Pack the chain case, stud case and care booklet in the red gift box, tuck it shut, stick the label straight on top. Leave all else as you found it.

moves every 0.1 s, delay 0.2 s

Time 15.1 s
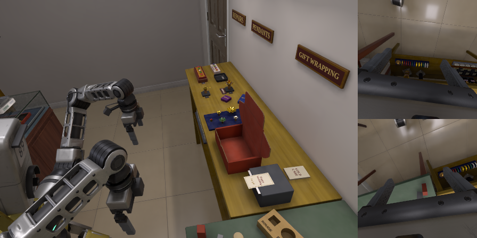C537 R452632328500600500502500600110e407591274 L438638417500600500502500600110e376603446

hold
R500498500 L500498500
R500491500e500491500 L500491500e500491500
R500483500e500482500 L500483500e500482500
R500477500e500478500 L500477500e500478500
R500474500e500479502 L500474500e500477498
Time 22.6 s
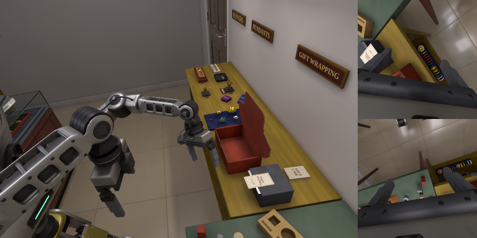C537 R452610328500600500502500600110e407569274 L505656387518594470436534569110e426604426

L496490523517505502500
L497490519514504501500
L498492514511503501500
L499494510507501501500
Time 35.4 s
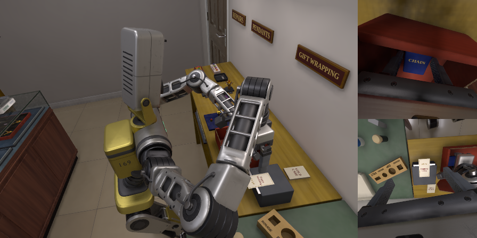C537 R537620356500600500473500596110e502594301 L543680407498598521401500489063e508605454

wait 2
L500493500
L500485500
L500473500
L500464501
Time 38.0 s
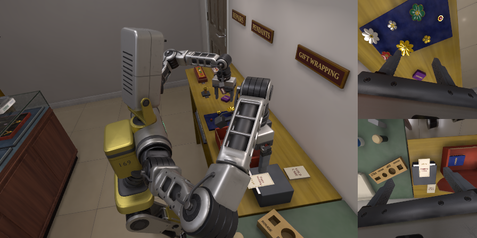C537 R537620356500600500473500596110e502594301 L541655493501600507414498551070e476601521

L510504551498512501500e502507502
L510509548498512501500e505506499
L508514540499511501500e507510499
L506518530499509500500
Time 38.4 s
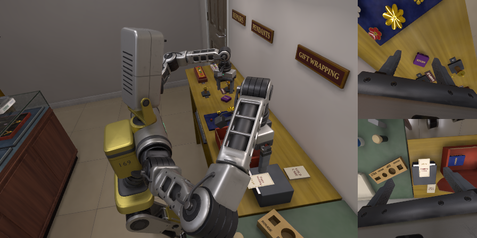C537 R537620356500600500473500596110e502594301 L546656516501600502424499565070e475606524

L504516518499506500500
L502510509500503500500
hold
L501501500
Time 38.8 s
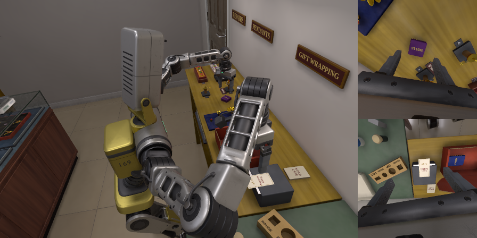C537 R537620356500600500473500596110e502594301 L549662529500600500433500574070e478611524

hold
hold
L500511499
L501522499
L501531500
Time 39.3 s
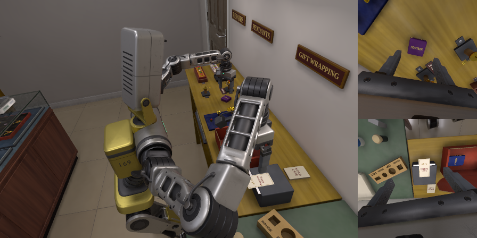C537 R537620356500600500473500596110e502594301 L550663530500600500434500575070e478611524

L501534500
L501529500
L501520500
L500509500
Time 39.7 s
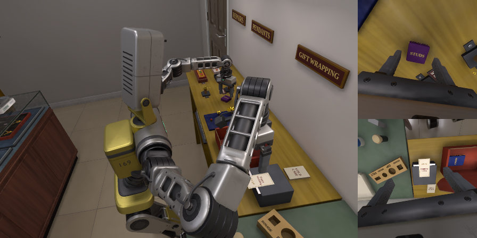C537 R537620356500600500473500596110e502594301 L550676530500600500434500575070e478616525

L500503500
hold
L500500500500501500471
hold
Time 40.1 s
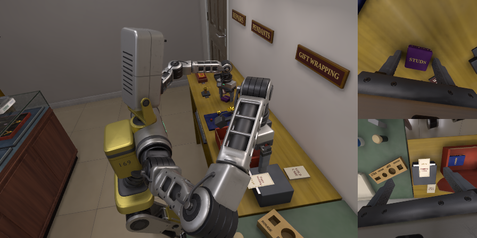C537 R537620356500600500473500596110e502594301 L550681530500600500434500575070e479618525

L500500500500500500500
L500500500
hold
hold
R503501508500500500466 L500493500500500500490
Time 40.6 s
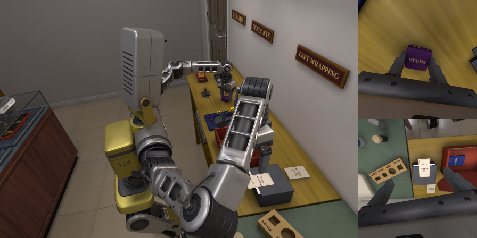C537 R537620356500600500473500596110e502594301 L550681530500600500434500575048e479618525

R508503516500501500500 L500484500
R516505525500502500500 L500472500
R525505530500503500500 L499464498500499500500
R535504527500503500500e519485529 L498459491500497500500e498480496
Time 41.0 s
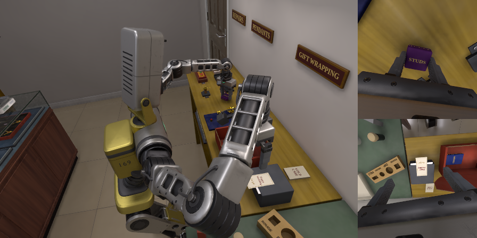C537 R540621361500600500474500597110e504592303 L550676530500600500434500575048e479617525

R544503520500503500500e519489530 L496460483500494500500e496479496
R551501512501503499500e520494530 L492467471500490500500e493482498
R554500508501503499500e521497531 L489478461499488501500
R555500507500503499500e522499535 L487488454499486501500
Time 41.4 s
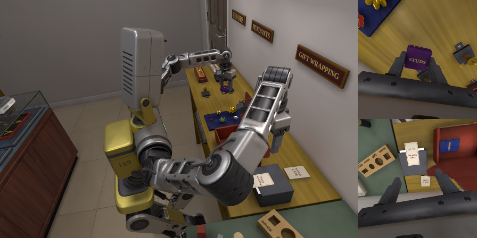C537 R556622371499600499479500598076e512586315 L549659524501600501429500571048e477609524

R555501506500503499500e523503539 L486495449500486500500
R553503506500503499500e523507542 L486499448500486500500
R548508506500503499500 L486499447499486500500
R535520507500504499500 L486499446499486500500
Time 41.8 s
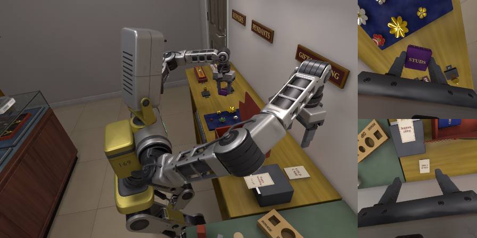C537 R580622374499600500483500599076e523586331 L542655504500600501417500555048e474604524

R522532507500504499500 L488499446499486500500
R511543506500503499500 L492500446499486500500
R503551507500503499500 L497501446500486500500e520487479
R499554508500503500500 L503502446500485500500e524486473
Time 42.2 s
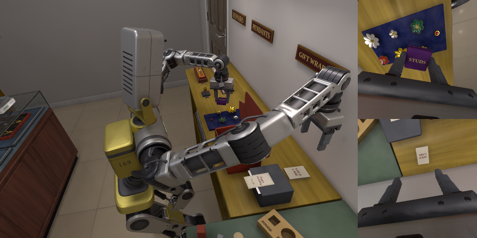C537 R593633377499600500488500599076e531592343 L536654481500600500407500536048e475600521

R498552509500503500500 L507502446499485500500e527489470
R499545508500503500500 L508503446499486500500e527491467
R499536507 L508503446499486500500e526492464
R499522505500501500500 L508502446500486500500
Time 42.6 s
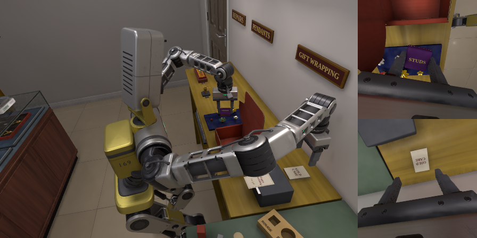C537 R593656380499600500493500600076e534600339 L537655457500600500401500515048e485595510

R500510502 L508502449500487500500
R500503501 L507502459500489499500
L505502470499492499500
L502501483499496500500
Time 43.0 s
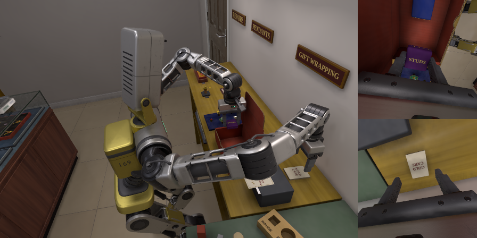C537 R593664382500600500494500600076e535604339 L540656435500600501400500495048e496592493

L501500494
hold
hold
hold
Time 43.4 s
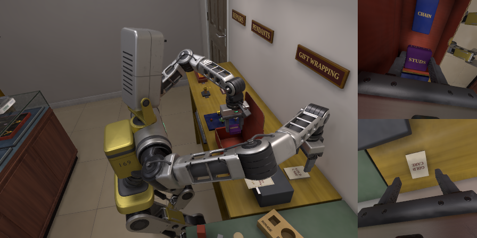C537 R593664382500600500494500600076e535604339 L541657428500600500401500490048e499592486

L500511500
L500523500
L500536500e506511500
L500543500
L500540500
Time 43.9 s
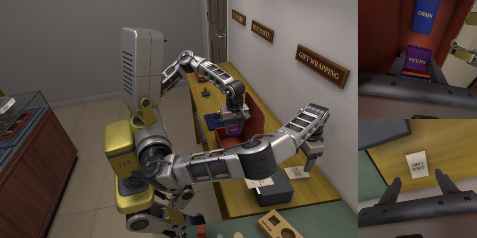C537 R593664382500600500494500600076e535604339 L541661428500600500401500490048e500594486

L499531500
L500518500
L500508500500499500510
L500503500
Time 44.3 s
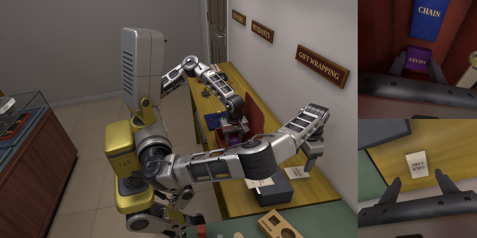C537 R593664382500600500494500600076e535604339 L541678428500600500400500490048e503601486

hold
hold
hold
hold
